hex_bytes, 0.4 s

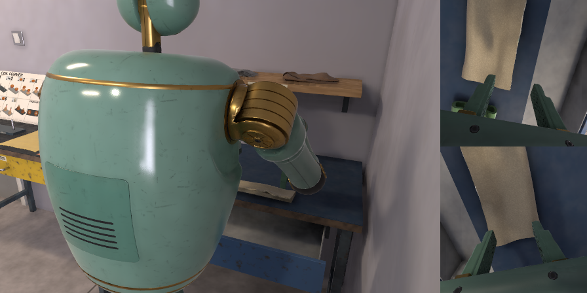R 243 545 1064, -4 100 3, 41 -1 91, 52. L 51 543 1098, 9 99 -5, -42 -1 -91, 52. Base. Camera 1390, 1 36 93, 100 -2 0

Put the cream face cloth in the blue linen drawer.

7EA8218C28097FF7CD86B87C5E58FA8087697CC877800800800
